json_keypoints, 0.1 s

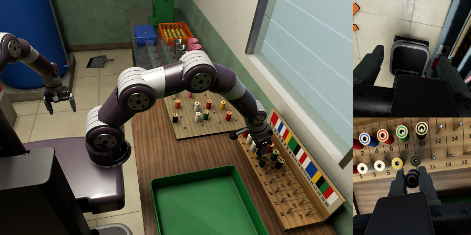R 61 -748 139, 2 -41 -91, -100 -3 0, 25. L 514 51 55, 0 0 -100, 0 -100 0, 94. Base. Camera -461 -263 862, 71 -18 -68, -21 -98 5
{"right": {"points": [59.0, -698.8, 248.6, 83.1, -747.4, 139.3, 38.7, -748.9, 139.2]}, "left": {"points": [514.2, 51.0, 175.0, 514.1, -6.0, 55.0, 514.1, 108.0, 55.0]}, "base": [0.0, 0.0, 0.000]}

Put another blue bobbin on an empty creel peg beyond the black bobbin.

{"right": {"points": [10.1, -709.2, 248.3, 26.8, -760.6, 139.2, -14.2, -758.1, 139.5]}, "left": {"points": [514.1, 50.9, 175.0, 514.1, -6.0, 55.0, 514.2, 108.0, 55.0]}}
